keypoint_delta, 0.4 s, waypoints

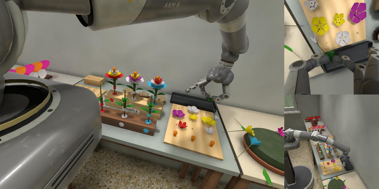R 389 344 629, -6 100 5, -78 -8 62, 7, tips 0 -18 158, 30 115 165, 0 12 160, -30 113 166. Base. Camera 451, 4 49 87, 100 -8 0

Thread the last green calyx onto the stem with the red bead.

R499497503494500505505501496t500502499i500500500m500497499r500500500 B500500500
